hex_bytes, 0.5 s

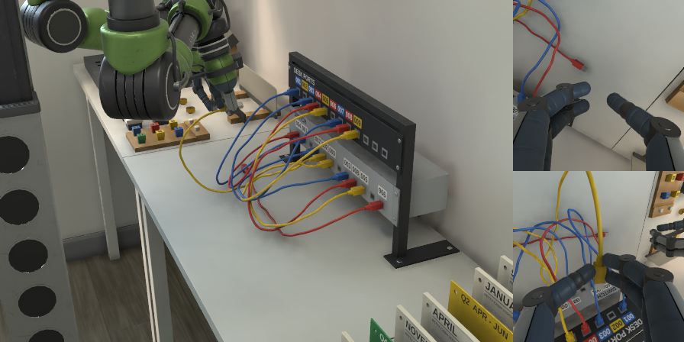R -74 510 1369, 7 86 51, -38 -45 81, 7, tips 0 -12 144, 12 12 146, -12 14 147. L -119 582 1575, 26 95 -17, -58 30 76, 19, tips 0 18 145, 12 -17 146, -12 -17 147. Base. Camera 1527, -1 43 90, 100 3 0

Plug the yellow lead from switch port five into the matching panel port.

3908D1A2DA879EE75BFFF80084A7DA8007C27E78007CF7E87F6809805800800800D93800800800800800800800800800800800800
